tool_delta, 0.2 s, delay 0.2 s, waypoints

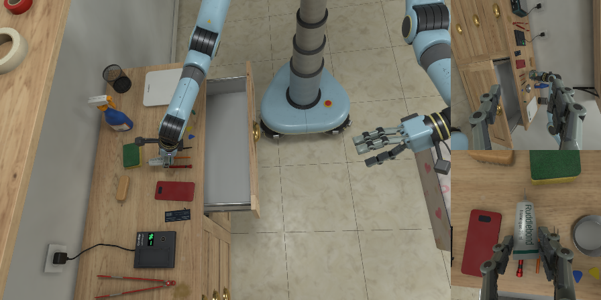R -396 1008 375, -42 90 -8, -11 4 99, 39. L 205 746 259, -90 40 -20, -43 -88 21, 73. Camera 1878, -16 92 36, 99 17 0

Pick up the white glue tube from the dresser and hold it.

R440477415524493479498 L495510509504497501463
